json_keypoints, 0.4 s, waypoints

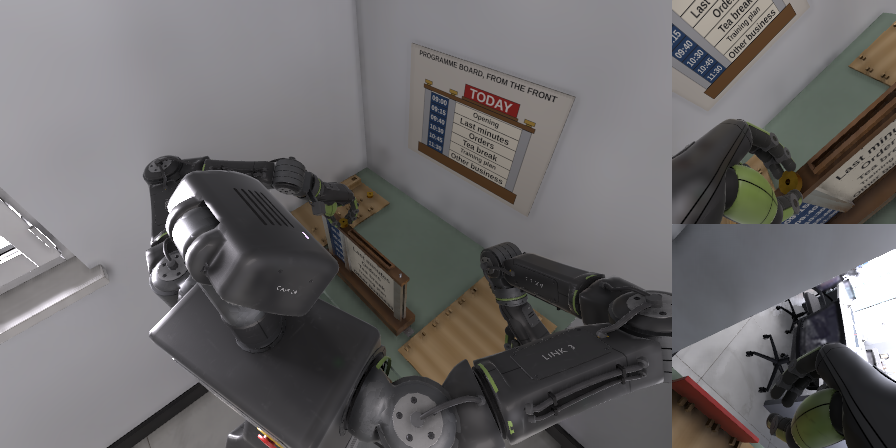R 334 -330 140, -38 5 -92, -32 -95 8, 13, tips 15 33 124, 24 61 125, 6 60 125, -10 40 66, -21 39 60. L 425 154 253, 0 1 -100, -87 49 1, 19, tips 16 -32 123, 23 -65 125, 6 -65 124, -10 -40 59, -21 -40 54. Base. Camera -80 -245 939, 52 44 -73, 53 -84 -12
{"right": {"points": [379.3, -335.1, 250.9, 338.9, -314.1, 138.7, 328.5, -345.0, 141.4], "thumb": [15.1, 32.9, 124.1], "index": [23.8, 60.9, 125.1], "middle": [6.2, 60.4, 125.5], "ring": [-9.8, 40.1, 66.2], "little": [-21.5, 39.2, 60.0]}, "left": {"points": [425.2, 152.4, 372.9, 408.2, 163.0, 253.0, 441.9, 144.2, 252.8], "thumb": [16.3, -31.5, 123.4], "index": [23.5, -65.0, 124.9], "middle": [6.1, -65.2, 124.4], "ring": [-9.8, -40.2, 59.5], "little": [-21.3, -40.0, 54.1]}, "base": [0.0, 0.0, 0.000]}

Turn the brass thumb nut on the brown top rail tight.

{"right": {"points": [378.9, -335.7, 250.1, 338.5, -314.7, 137.9, 328.1, -345.6, 140.6], "thumb": [15.2, 32.6, 124.2], "index": [23.7, 61.5, 125.5], "middle": [6.2, 60.6, 125.6], "ring": [-9.9, 40.4, 66.2], "little": [-21.3, 39.2, 60.1]}, "left": {"points": [425.5, 154.6, 371.0, 421.6, 166.7, 251.0, 430.6, 144.1, 250.9], "thumb": [15.3, -42.4, 120.5], "index": [22.5, -59.0, 123.7], "middle": [5.8, -60.3, 123.2], "ring": [-9.7, -41.7, 56.5], "little": [-21.3, -40.8, 51.4]}, "base": [-0.2, -0.1, 0.000]}
